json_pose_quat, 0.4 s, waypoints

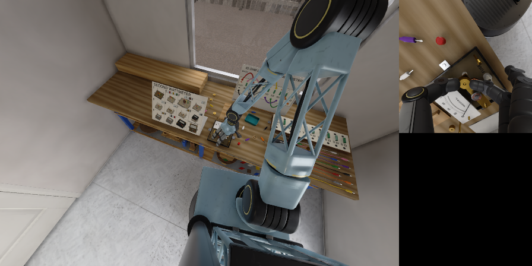R 496 111 812, 0 0 -100, -61 79 -1, 17, tips 0 -23 158, 30 95 176, 0 18 161, -30 95 176. Base. Camera 5 216 1663, 48 10 -87, 20 -98 0
{"arm": {"position": [0.496, 0.111, 0.812], "rotation": [0.002, -0.324, 0.946, -0.002], "gripper": 0.017, "thumb": [0.000, -0.023, 0.158], "index": [0.030, 0.095, 0.176], "middle": [0.000, 0.018, 0.161], "ring": [-0.030, 0.095, 0.176]}, "base": [0.000, 0.000, 0.000]}

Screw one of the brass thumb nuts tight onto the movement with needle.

{"arm": {"position": [0.496, 0.112, 0.816], "rotation": [0.002, -0.322, 0.947, -0.002], "gripper": 0.024, "thumb": [0.000, -0.027, 0.158], "middle": [0.000, 0.022, 0.160], "ring": [-0.030, 0.096, 0.176]}}
